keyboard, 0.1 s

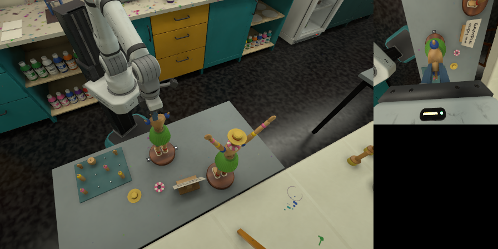R -125 597 462, -3 100 -2, 45 -1 -89, 16. Base. Camera 1662, 1 82 57, 100 -1 0

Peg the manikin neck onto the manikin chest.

> r1 k2 j3 x16
